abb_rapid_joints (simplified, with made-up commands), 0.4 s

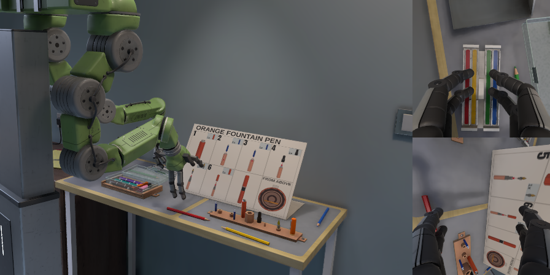R joints -8 -47 38 113 24 -83 17, 415 -153 100, 56 8 -82, 79 23 56, 126, tips 18 -74 147, 18 74 146, -18 73 146, -18 -74 146. L joints 5 20 28 44 58 -114 34, 593 160 46, 1 -34 -94, -100 -1 0, 25, tips 18 21 147, 18 -20 147, -18 -21 147, -18 21 147. Torso joints 810. Base. Camera -574 -1180 598, 70 67 -23, 70 -72 4
T_ROB_R: MoveAbsJ [-7.6,-46.7,38.5,112.7,23.9,-82.9,16.5], v10, fine, tool0;
T_ROB_R: g_MoveTo 126.1;
T_ROB_R: Set_thumb [18.4,-74.2,146.5];
T_ROB_R: Set_index [18.4,73.7,146.5];
T_ROB_R: Set_middle [-18.4,73.5,146.4];
T_ROB_R: Set_ring [-18.4,-73.9,146.5];
T_ROB_L: MoveAbsJ [5.4,19.7,28.3,43.9,57.6,-114.1,33.9], v10, fine, tool0;
T_ROB_L: g_MoveTo 25.5;
T_ROB_L: Set_thumb [18.4,21.0,146.7];
T_ROB_L: Set_index [18.4,-20.5,146.7];
T_ROB_L: Set_middle [-18.4,-20.9,146.6];
T_ROB_L: Set_ring [-18.4,21.0,146.6];
Set_torso [810.3];
Set_base [0.0,0.0,0.0];

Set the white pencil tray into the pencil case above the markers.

T_ROB_R: Set_thumb [18.4,-73.3,146.8];
T_ROB_R: Set_index [18.4,73.7,146.2];
T_ROB_R: Set_middle [-18.4,73.8,146.3];
T_ROB_R: Set_ring [-18.4,-73.8,146.2];
T_ROB_L: MoveAbsJ [5.3,21.5,24.7,42.3,55.1,-109.4,30.4], v60, fine, tool0;
T_ROB_L: g_MoveTo 25.4;
T_ROB_L: Set_index [18.4,-20.8,146.8];
T_ROB_L: Set_middle [-18.4,-20.7,146.9];
T_ROB_L: Set_ring [-18.4,20.6,146.7];
Set_base [-0.1,-0.1,0.0];
